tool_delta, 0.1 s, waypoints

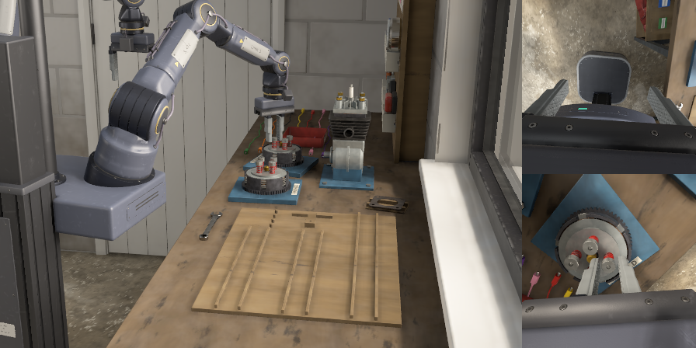R 40 573 2093, 0 100 0, -87 0 -49, 25. L -347 377 1996, 0 100 0, 94 0 -33, 110. Base. Camera 668, 0 31 95, 100 0 0

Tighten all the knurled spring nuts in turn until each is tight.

R500500500500500500475 L500500500500500500500 B500500500
